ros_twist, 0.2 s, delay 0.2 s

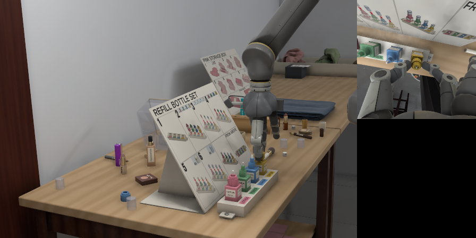R 382 272 100, 0 0 -100, 15 -99 0, 24, tips 0 -25 176, 30 124 157, 0 23 178, -30 124 157. Base. Camera -64 1630 543, 45 -86 -24, -89 -46 -3

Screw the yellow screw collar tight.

twist: {linear: {x: 0.003, y: 0.000, z: -0.003}, angular: {x: 0.00, y: 0.00, z: -2.00}}
gripper: {position: 0.006}
thumb: {thumb_x: 0.000, thumb_y: 0.017, thumb_z: -0.006}
index: {index_x: 0.000, index_y: -0.022, index_z: 0.017}
middle: {middle_x: 0.000, middle_y: -0.025, middle_z: -0.009}
ring: {ring_x: 0.000, ring_y: -0.024, ring_z: 0.016}
cmd_vel: {linear: {x: 0.000, y: 0.000}, angular: {z: 0.00}}
